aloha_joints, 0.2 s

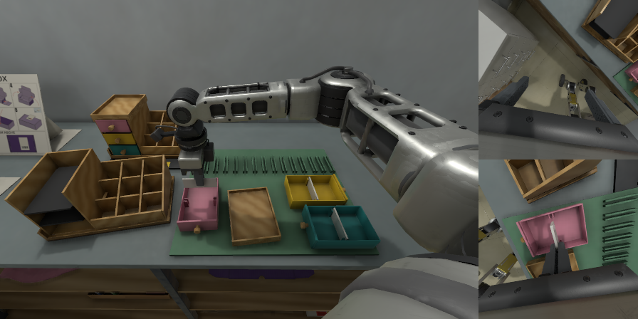R joints 86 32 -93 91 87 -85 -2, 476 -127 956, 0 0 -100, 88 -48 0, 3. L joints 104 67 -78 102 101 -113 38, 401 341 1158, 0 0 -100, 0 -100 0, 110. Torso joints 460. Base. Head -30 41. Camera 114 -41 1341, 65 -37 -66, -49 -87 0
[1.815, 1.161, -1.358, 1.776, 1.767, -1.975, 0.667, 1.00, 1.501, 0.556, -1.631, 1.584, 1.511, -1.480, -0.043, 0.03, 0.460, 0.000, 0.000, 0.000, -0.517, 0.718]

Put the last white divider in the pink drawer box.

[1.814, 1.161, -1.358, 1.776, 1.767, -1.974, 0.667, 1.00, 1.465, 0.527, -1.641, 1.560, 1.481, -1.445, -0.060, 0.00, 0.460, 0.000, 0.000, 0.000, -0.517, 0.718]
